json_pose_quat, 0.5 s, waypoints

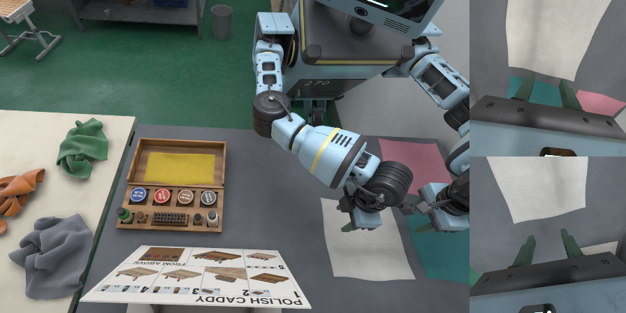R 635 -101 149, 1 0 -100, 100 -10 1, 51. L 650 101 147, 0 0 -100, -100 8 0, 48. Base. Camera 825 -443 770, -54 7 -84, 6 100 4
{"right": {"position": [0.635, -0.101, 0.149], "rotation": [0.002, 0.741, 0.672, 0.003], "gripper": 0.051}, "left": {"position": [0.650, 0.101, 0.147], "rotation": [0.001, -0.679, 0.734, -0.001], "gripper": 0.048}, "base": [0.000, 0.000, 0.000]}

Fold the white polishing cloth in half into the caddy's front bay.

{"right": {"rotation": [0.007, 0.740, 0.672, 0.006]}, "left": {"position": [0.650, 0.100, 0.148], "rotation": [0.004, -0.677, 0.736, -0.002]}, "base": [0.004, 0.022, 0.000]}
